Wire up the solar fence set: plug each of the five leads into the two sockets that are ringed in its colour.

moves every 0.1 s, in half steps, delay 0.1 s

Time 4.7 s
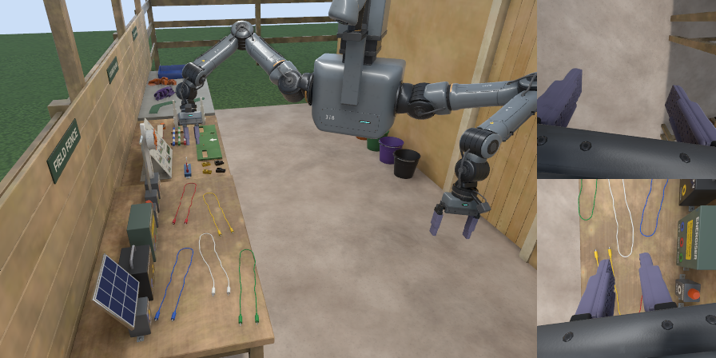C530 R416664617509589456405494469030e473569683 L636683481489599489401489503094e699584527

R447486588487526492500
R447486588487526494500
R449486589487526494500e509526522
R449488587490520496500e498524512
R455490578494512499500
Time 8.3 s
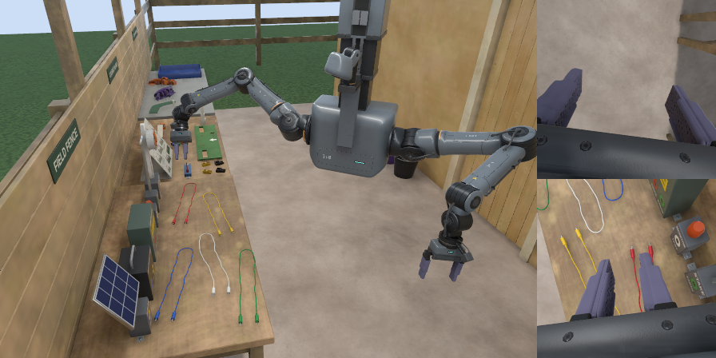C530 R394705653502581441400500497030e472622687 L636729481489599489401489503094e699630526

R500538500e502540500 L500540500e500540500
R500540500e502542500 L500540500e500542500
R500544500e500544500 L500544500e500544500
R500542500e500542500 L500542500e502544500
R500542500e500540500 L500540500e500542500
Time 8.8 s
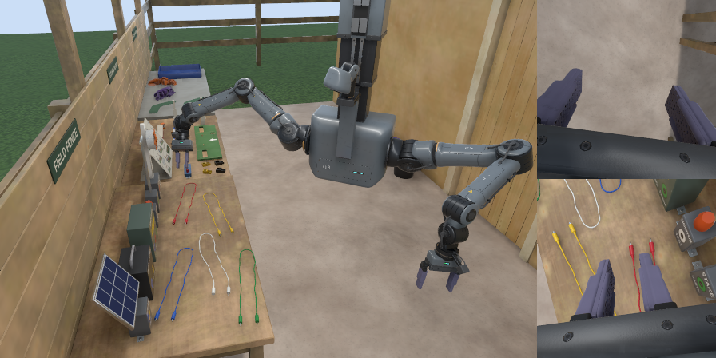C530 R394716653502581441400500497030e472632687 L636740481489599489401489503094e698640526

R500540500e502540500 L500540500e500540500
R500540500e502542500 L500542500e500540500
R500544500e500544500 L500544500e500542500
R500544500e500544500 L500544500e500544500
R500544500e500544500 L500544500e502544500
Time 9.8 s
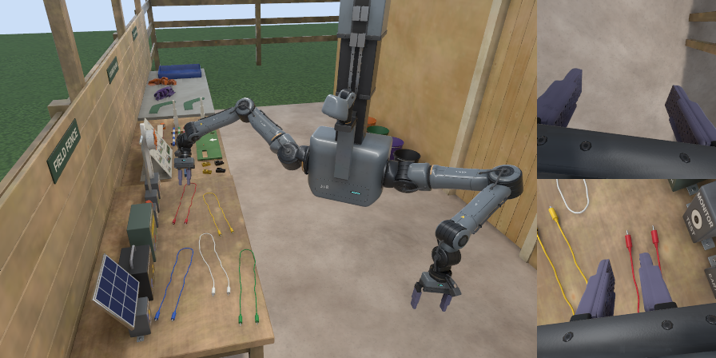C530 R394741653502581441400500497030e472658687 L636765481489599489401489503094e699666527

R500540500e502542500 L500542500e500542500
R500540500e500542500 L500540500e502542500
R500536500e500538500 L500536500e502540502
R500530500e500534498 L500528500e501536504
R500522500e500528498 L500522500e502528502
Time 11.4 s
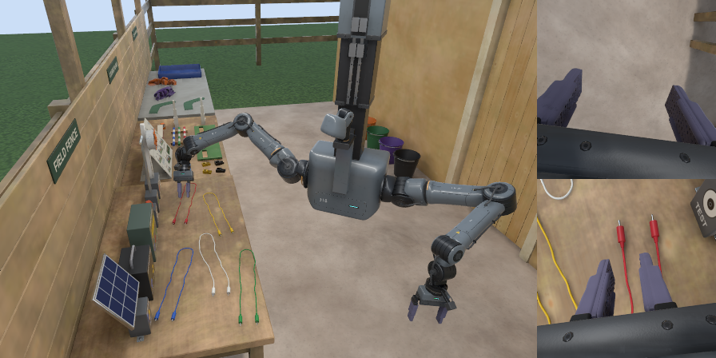C530 R389757650505581441400500492030e466674683 L636779481489599489401489503094e699680527

R452538470502476500500
R456534472500478500500
R467528480500486500500
R480520488500494500500
R489510494
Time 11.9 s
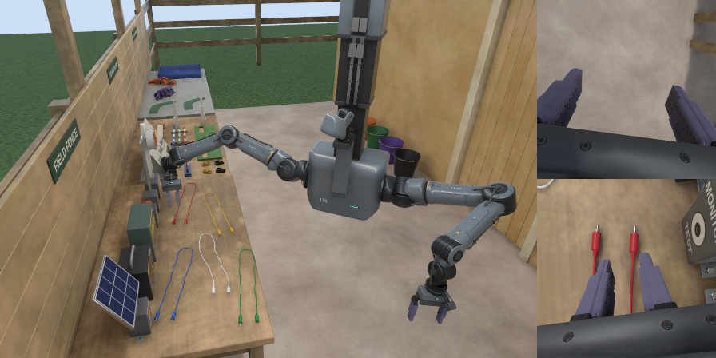C530 R379766644515581443403500476030e451683669 L636779481489599489401489503094e699680527

R496504497
hold
hold
R500506488500506500500
R502512476500512500500
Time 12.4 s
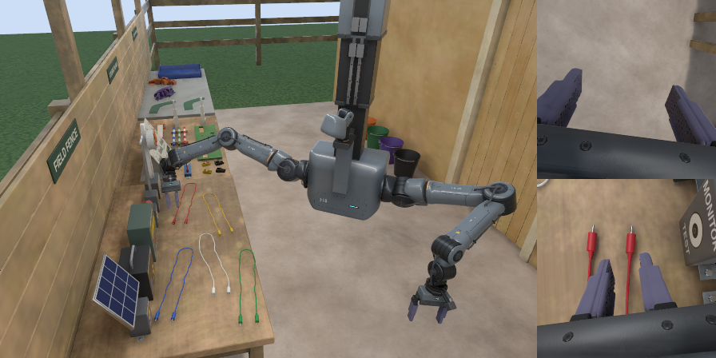C530 R379766643514581443403500476030e451683668 L636779481489599489401489503094e699680527

R503522468500520500500
R504528466500526500500 L500500500
R503532472500522500500
R501532480500516500500
R500532486500510500500
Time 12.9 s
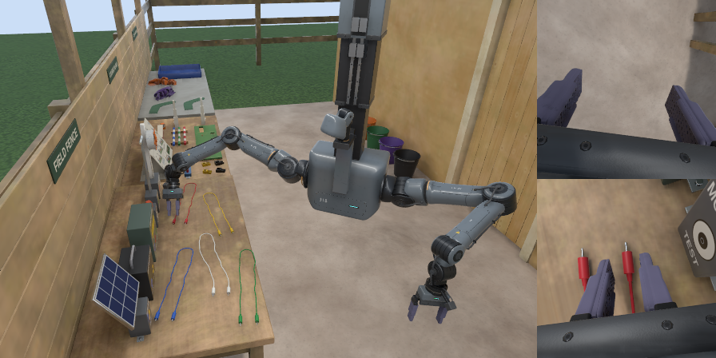C530 R379774635503581441400500496030e455686676 L636779481489599489401489503094e699680527

R499526492
R501516496
hold
hold
hold
R500502500
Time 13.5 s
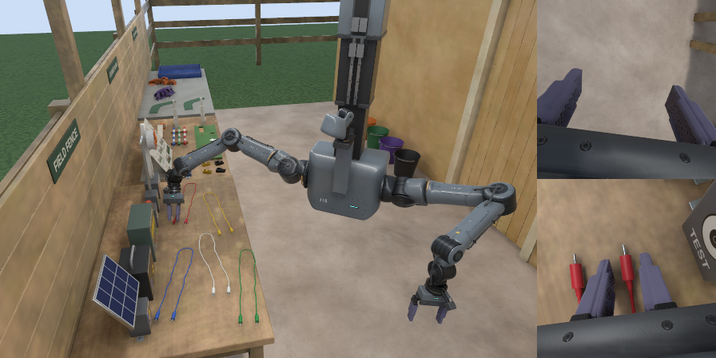C530 R380778634502581441400500498030e455688676 L636779481489599489401489503094e699680527

R500506500
R500508500
R500508500
R500510500
R500510500
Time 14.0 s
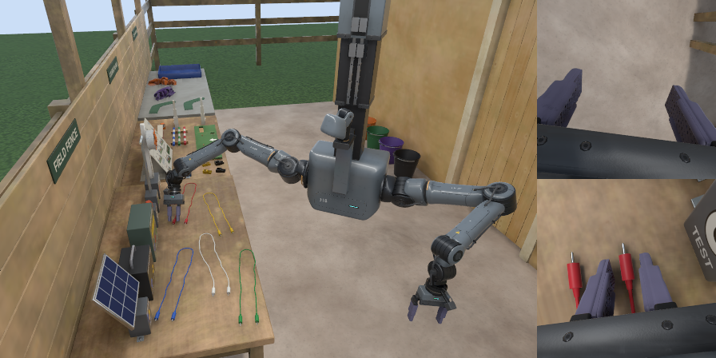C530 R380779634502581441400500498030e454689676 L636779481489599489401489503094e699680527

R500500500
hold
hold
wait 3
R500500502502500500500
R500498502502500500470
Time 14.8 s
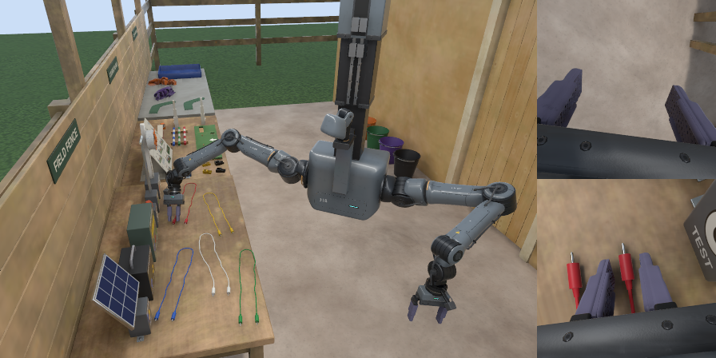C530 R379779634502581441400500498030e454689675 L636779481489599489401489503094e699680527

hold
hold
hold
hold
hold
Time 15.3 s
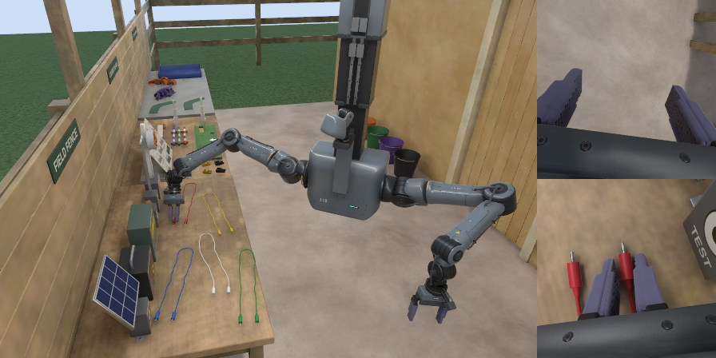C530 R379779634501581442400500498013e454688675 L636779481489599489401489503094e699680527

R500498500
R502482502500502500500
R503464507500504500500
R500456512500514500500
R497458518500522500500
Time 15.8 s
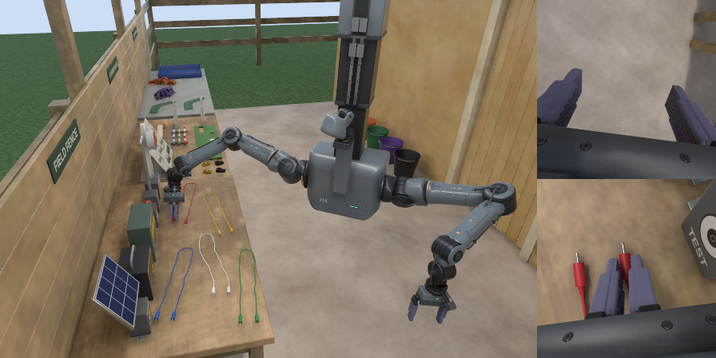C530 R380774635499581442400500501012e457685678 L636779481489599489401489503094e699680527

R495466519500520500500
R495476517498512500500
R496488510498506500500
hold
R500500500
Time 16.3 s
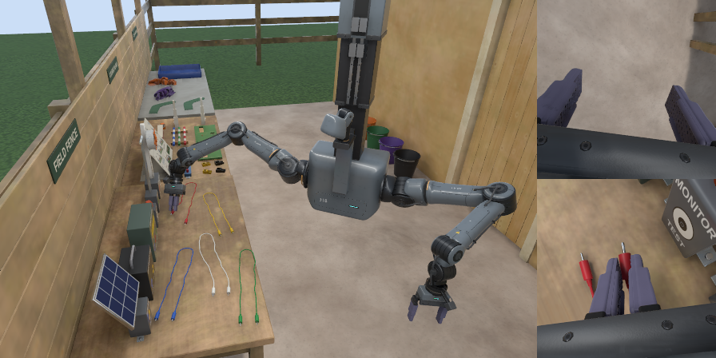C530 R379767639492581442401500514012e461682682 L636779481489599489401489503094e699680527

hold
R500498502
R503488517502502500500
R504478535502508502500
R506470552501518504500
R508468562499528504500
R506472562501534504500
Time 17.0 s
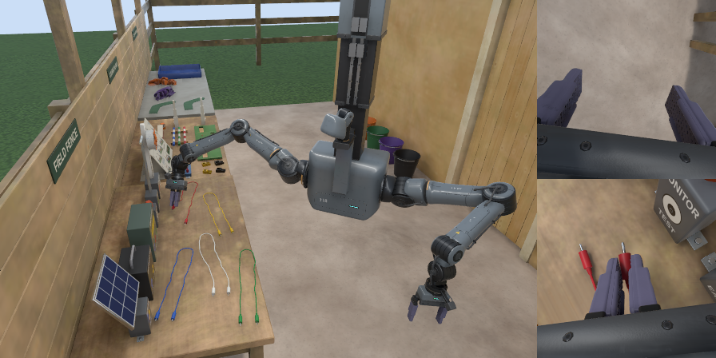C530 R380762647484581444403498524012e469679688 L636779481489599489401489503094e699680527

R503478555501538504500e554502541
R501482553501538504500
R499488555503536505500
R497492556503536505500
R497494556503536505500
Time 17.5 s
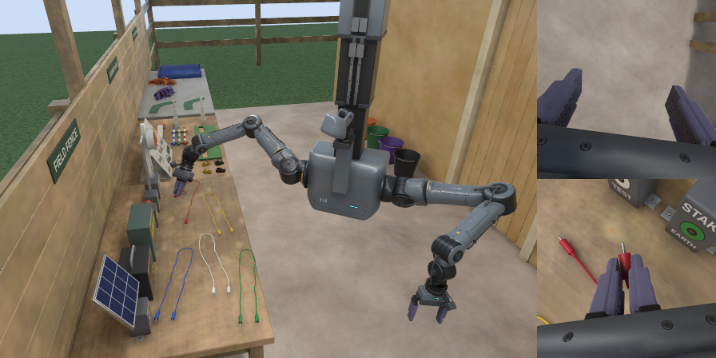C530 R380757663463581455417493556012e482679697 L636779481489599489401489503094e699680527

R495498556503538505500
R493500556506538503500
R493502556506536503500
R491504555506536503500
R490504557504538503500
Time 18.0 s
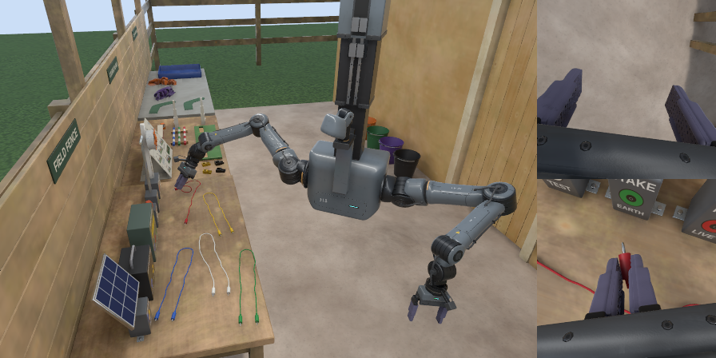C530 R378757679447581474442488581012e489679701 L636779481489599489401489503094e699680527

R491504555504538503500
R483506556506536503500e496512501
R473510554506534503500
R456512547506528501500
R443514539504522501500
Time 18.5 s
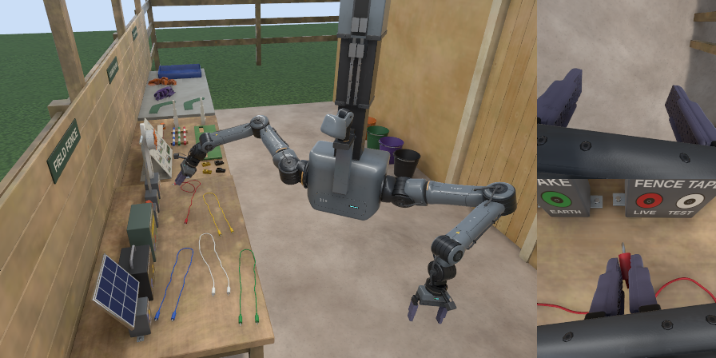C530 R372759694440580497473483595012e485682700 L636779481489599489401489503094e699680527

R446514521502512500500
R460510508
R480506501
hold
hold
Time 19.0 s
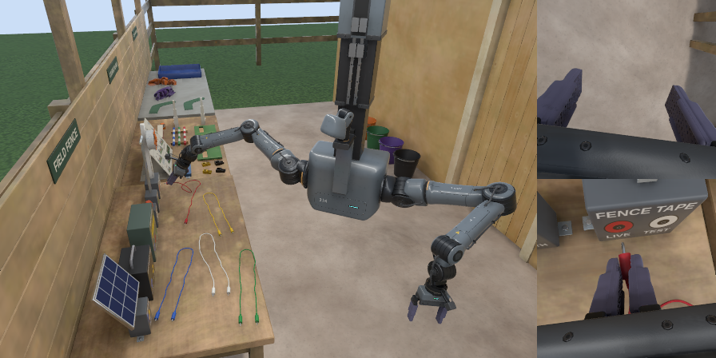C530 R362761698440580503480482596012e476685695 L636779481489599489401489503094e699680527

hold
R492512499
R482524497
R477526494
R476522496
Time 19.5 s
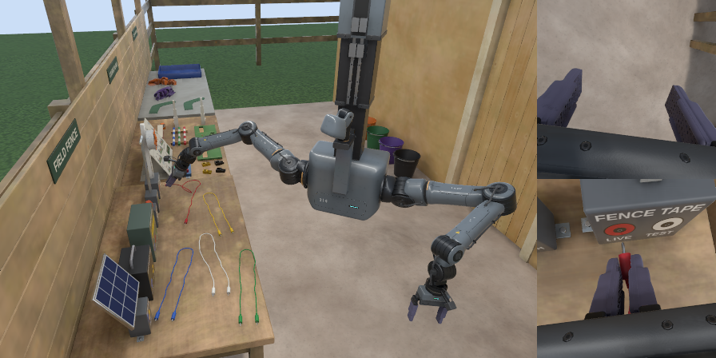C530 R358765698440580502480482596012e472687693 L636779481489599489401489503094e699680527

R478512496
R481502495500500502500
R481496495499500504500
R479494492499498506500
R477492492499498506500
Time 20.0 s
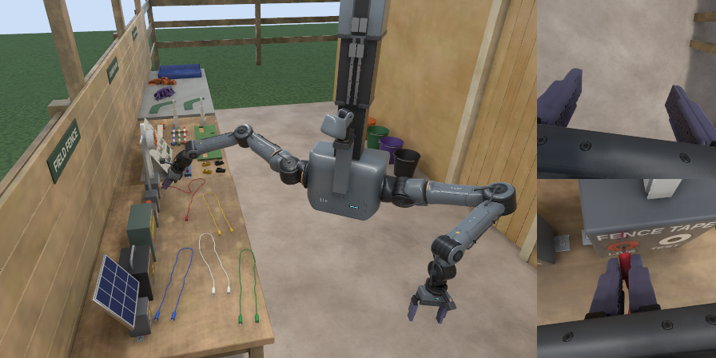C530 R353767696439579502480482596012e468690691 L636779481489599489401489503094e699680527

R475490490499498506500
R471488489499500508500
R467488488
R469488489497498508500
hold
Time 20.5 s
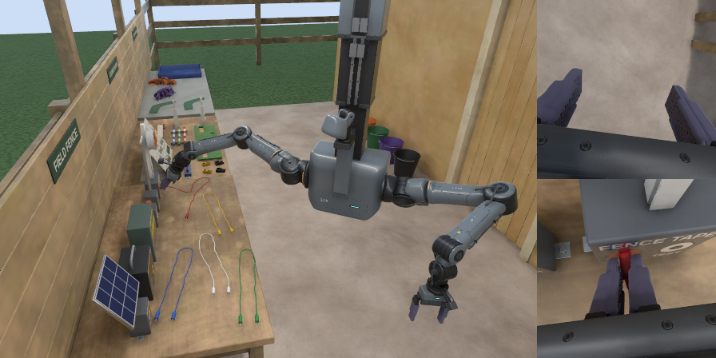C530 R352767696439579502481482597012e466690689 L637778481489599489401490503094e699680527

hold
R479492492499498504500
R488496498500500502500
R496500499500500500500
R504504503501500496500e502506502
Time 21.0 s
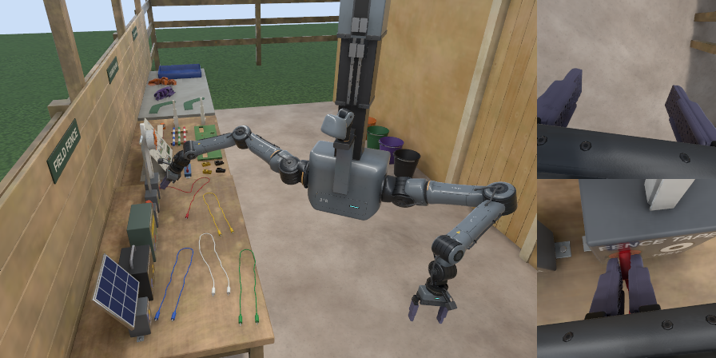C530 R352767696440580502480482596012e466690689 L636779481489599489401489502094e699680527

R504504503
hold
R504504501
hold
R502500500500500500500
hold
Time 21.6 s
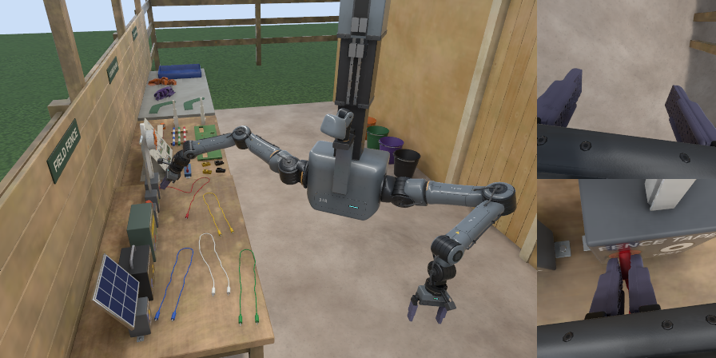C530 R352767696440580502480482596012e466691689 L636779481489599489401489503094e699680527

hold
hold
R500500500500500500500
hold
hold
hold
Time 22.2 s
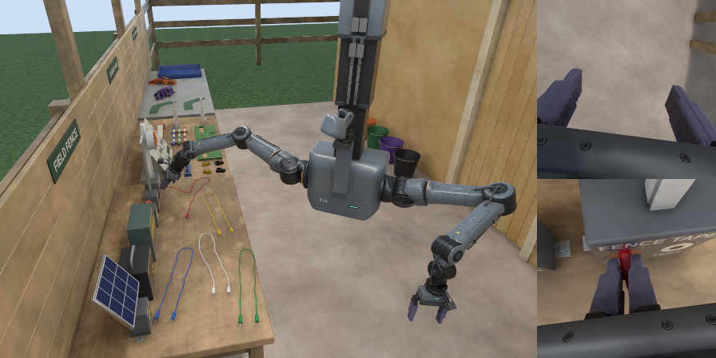C530 R352767696440580502480482596012e466691689 L636779481489599489401489503094e699680527

R500500500500500500516
hold
hold
hold
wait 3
R510492504500500498500
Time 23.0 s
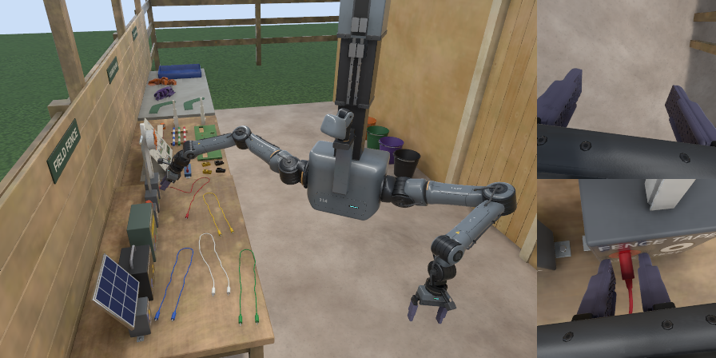C530 R352767696440580502480482596028e466691689 L636779481489599489401489503094e699680527

R521480506
R534464506500498498500
R544448501500494498500
R548450490498484500500
R544466479496472499500
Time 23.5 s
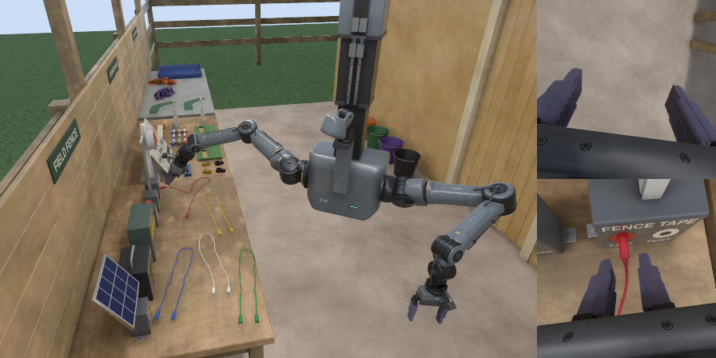C530 R362757696441581499474482595028e476683695 L636779481489599489401489503094e699680527

R535482471496466497500
R526492468496464497500
R522500467496464497500
R519502469497464495500e504504503
R519504469497464495500e496504499
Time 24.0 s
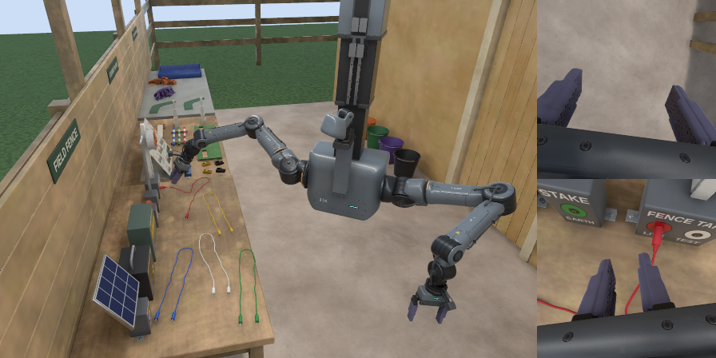C530 R369754688447582477444486582028e481680697 L636779481489599489401489503094e699680527

R518504466496464497500e493496495
R519506469497464495500
R519506469499464496500
R519506469499466496500
R519508469499466496500
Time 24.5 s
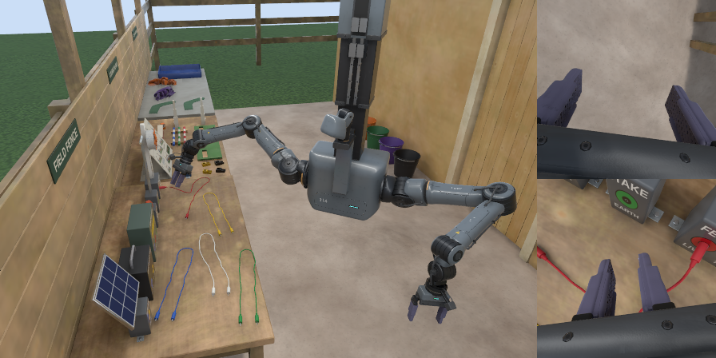C530 R375756679461583460419490558028e478678695 L636779481489599489401489503094e699680527

R519508469499464496500
R519506471499464496500
R521508471499464496500
R521510469499464496500
R521510469499466496500
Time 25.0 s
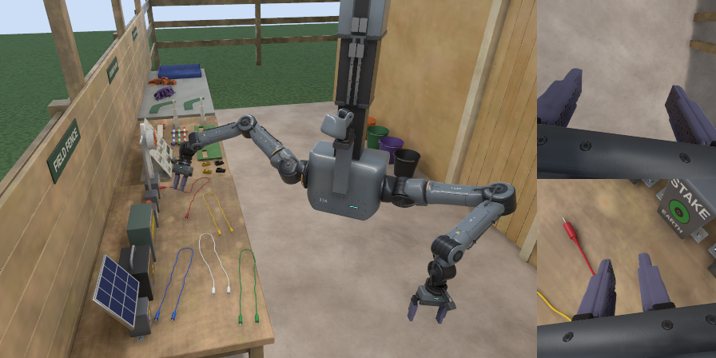C530 R381758671481584449404494527028e472676689 L636779481489599489401489503094e699680527

R521510471501466496500
R521512471501464496500
R521514471501464494500
R525516470501466494500
R528518466501468496500
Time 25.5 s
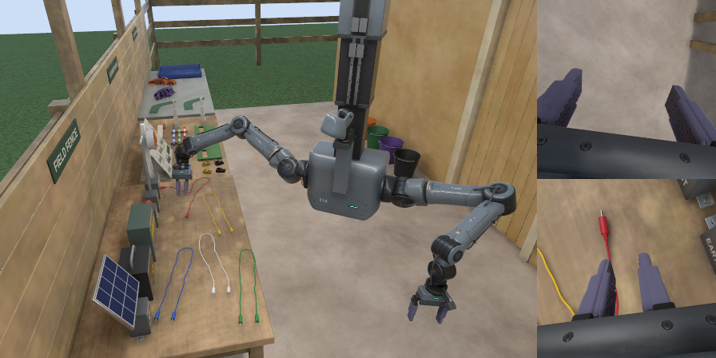C530 R387762663502584446400498493028e464674681 L636779481489599489401489503094e699680527

R530520466500474498500
R527520472500486498500
R517514483500494500500
R507504493500498500500
hold
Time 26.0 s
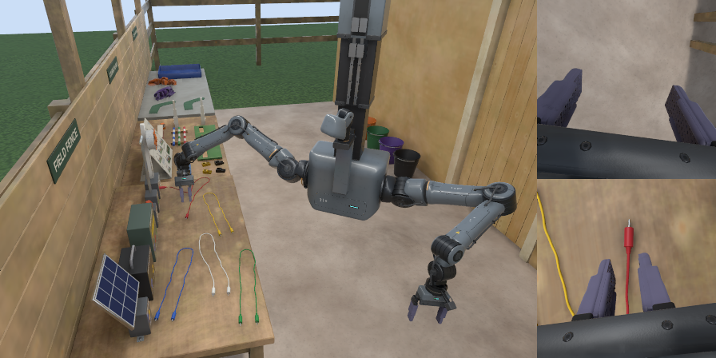C530 R393766657510584447402500480028e463673679 L636779481489599489401489503094e699680527

hold
R500502498
R502510486500504500500
R502518474500510500500
R502528464500518500500
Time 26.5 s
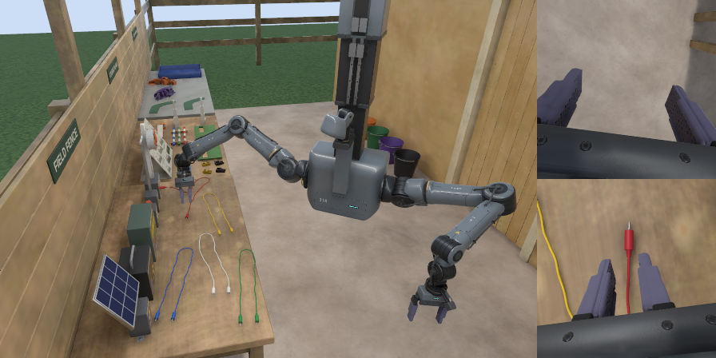C530 R393768654509584447401500484028e464673680 L636779481489599489401489503094e699680527

R503536460500524500500e514524527
R502540466500520500500e510530524
R502538476500514500500
R500530486
R501524494
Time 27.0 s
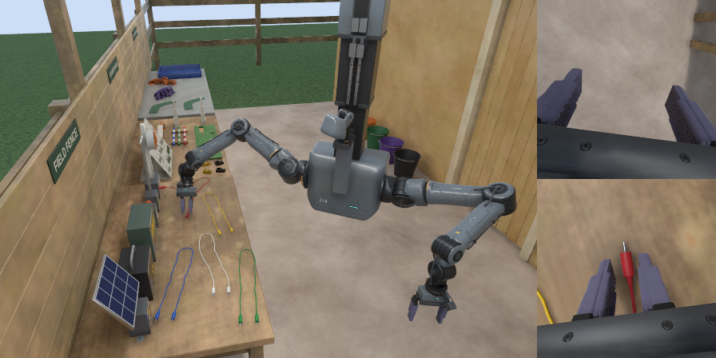C530 R394778646501584446400500499028e466680685 L636779481489599489401489503094e699680527

R500514498
hold
hold
R500500500500500500472
hold
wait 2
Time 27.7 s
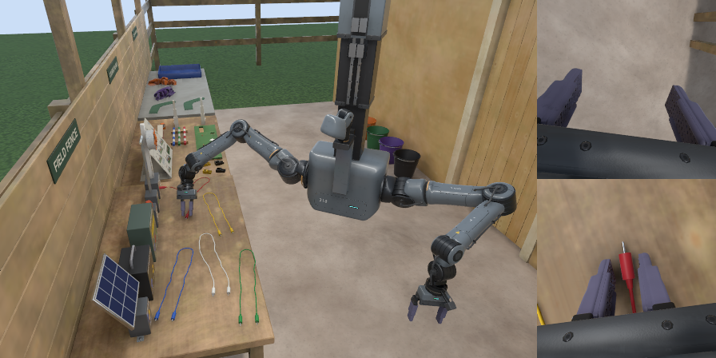C530 R394779645500584446400500499020e465681685 L636779481489599489401489503094e699680527

hold
hold
R500496500
R498480498
R498464498500504500500
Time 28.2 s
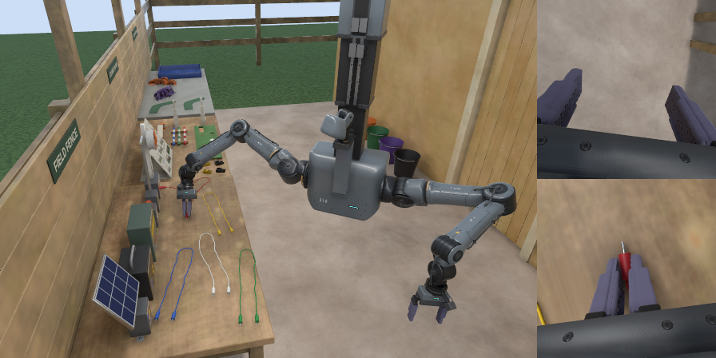C530 R394778645500584446400500499012e465680685 L636779481489599489401489503094e699680527

R499458496500514500500
R499460492500522500500
R500466488500520500500
R498474488500514500500
R497486491
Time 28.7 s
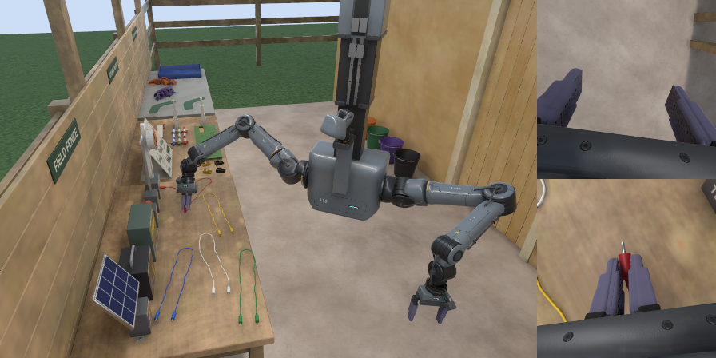C530 R394768643492585447401500514012e472675688 L636779481489599489401489503094e699680527

hold
hold
hold
hold
hold
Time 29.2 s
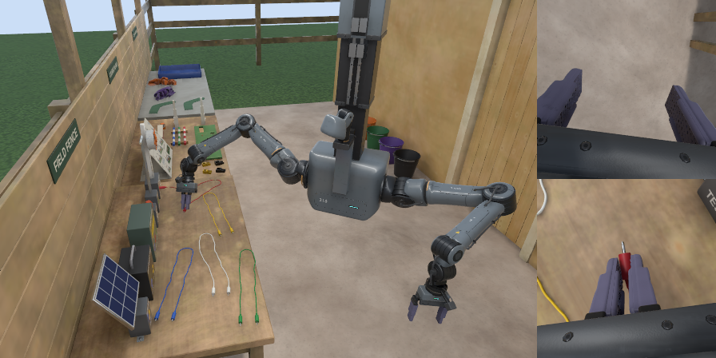C530 R393767642492585447401500515012e472675689 L636779481489599489401489503094e699680527

R497490483500504500500
R493478466500508500500
R491472454500518500500
R490472448500530500500e510508512
R492476448498534500500
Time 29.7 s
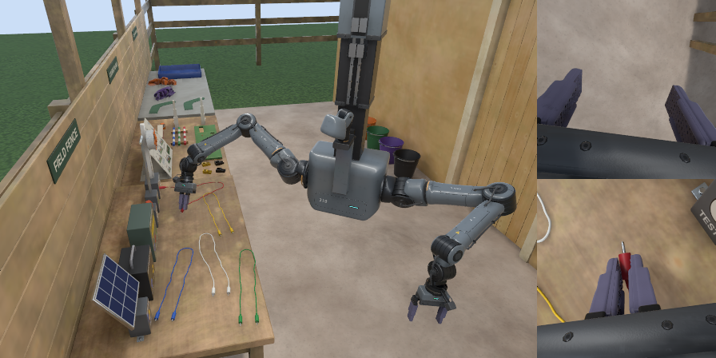C530 R392762633485585449404500528012e473675690 L636779481489599489401489503094e699680527

R496480451498536500500
R496484453500536500500
R498488453500536498500
R500492451498536500500
R500496449500536500500
